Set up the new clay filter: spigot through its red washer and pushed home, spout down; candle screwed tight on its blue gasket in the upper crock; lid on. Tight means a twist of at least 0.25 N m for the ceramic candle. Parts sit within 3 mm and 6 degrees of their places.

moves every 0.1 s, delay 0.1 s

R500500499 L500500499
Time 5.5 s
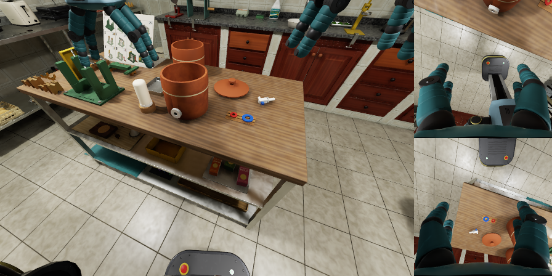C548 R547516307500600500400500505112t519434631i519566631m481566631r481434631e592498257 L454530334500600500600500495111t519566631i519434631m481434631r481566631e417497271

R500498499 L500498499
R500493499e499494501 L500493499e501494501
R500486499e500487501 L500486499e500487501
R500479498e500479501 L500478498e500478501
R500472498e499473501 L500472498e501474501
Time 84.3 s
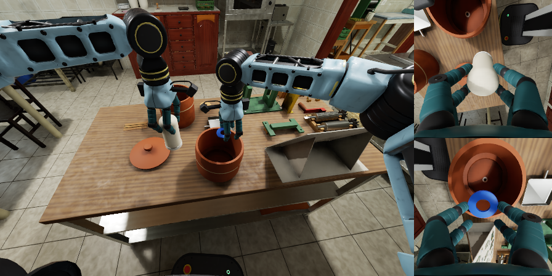C548 R519594341507600501487500599046t519469631i519531631m481529631r481472630e576533294 L471574330500600500487500401032t519524631i519476631m481477630r481523630e407521288

Li503541477m503540477r503462479
Lt498474490i503541477m503540477r503462479
Li503541477m503540477r503462479
Li503541477m503540477r503462479
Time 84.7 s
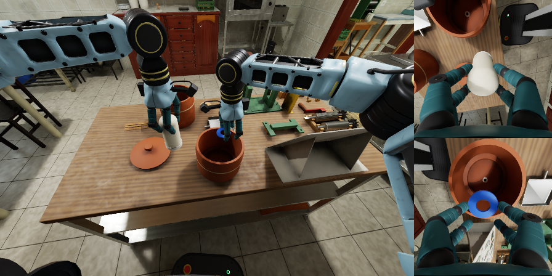C548 R519594342507600501487500599046t519469631i519531631m481529631r481472630e576533295 L472574330500600500487500401032t519524631i519476631m481477630r481523630e407521288

Lt499474490i503541477m503540477r503462479
Li503541477m503540477r503462479
Li503541477m503540477r503462479
Li503541477m503540477r503462479
Li503541477m503540477r503462479
Li503541477m503540477r503462479
Li503541477m503540477r503462479
Li503541477m503540477r503462479
R498506500500501500500 Li503541477m503540477r503462479
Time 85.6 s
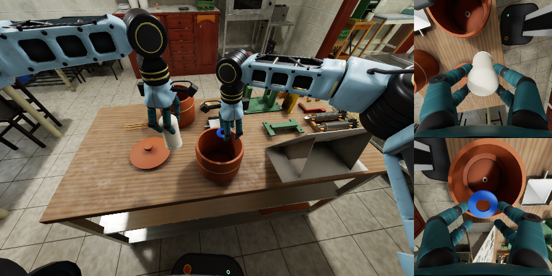C548 R519594342507600501487500599046t519469631i519531631m481529631r481472630e576533294 L472574330500600500487500401032t519524631i519476631m481477630r481523630e407521288

R493520504500503500500 Li503541477m503540477r503462479
R491527506500504500500 Li503541477m503540477r503462479
R493522505 Li503541477m503540477r503462479
Li503541477m503540477r503462479
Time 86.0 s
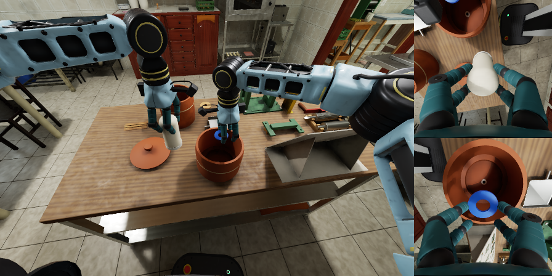C548 R517599343507600500490500600046t519469631i519531631m481529631r481472630e574535296 L472574330500600500487500401032t519524631i519476631m481477630r481523630e407521288

Li503541477m503540477r503462479
Li503541477m503540477r503462479
Li503541477m503540477r503462479
R500500499 Li503541477m503540477r503462479
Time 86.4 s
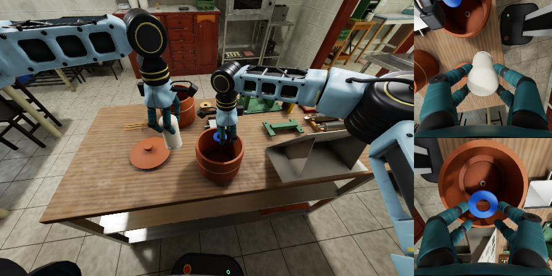C548 R517601344507600501491500600046t519469631i519531631m481529631r481472630e573537296 L472574330500600500487500401032t519524631i519476631m481477630r481523630e407521288

R501510499500501500500 Li503541477m503540477r503462479
R501523499 Li503541477m503540477r503462479
R502541499 Li503541477m503540477r503462479
R501557499e495525505 Li503541477m503540477r503462479
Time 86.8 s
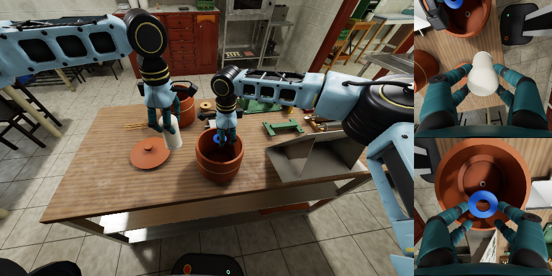C548 R517605344507600500492500600046t519469631i519531631m481529631r481472630e573538297 L472574330500600500487500401032t519524631i519476631m481477630r481523630e407521288

R501568499e493530505 Li503541477m503540477r503462479
R500572499501500501500e491534505 Li503541477m503540477r503462479
R500572498e489535504 Li503541477m503540477r503462479
R501568498 Li503541477m503540477r503462479
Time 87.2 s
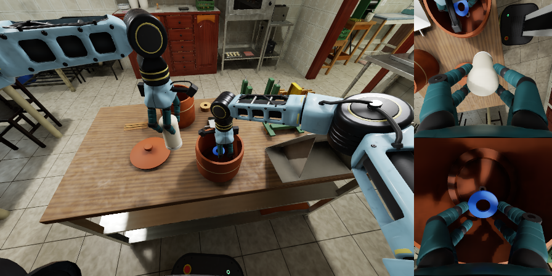C548 R517627344507600500492501600046t519469631i519531631m481529631r481472630e571547298 L472574330500600500487500401032t519524631i519476631m481477630r481523630e407521288

R501554498 Li503541477m503540477r503462479
R501537498 Li503541477m503540477r503462479
R500520498 Li503541477m503540477r503462479
R500509498 Li503541477m503540477r503462479
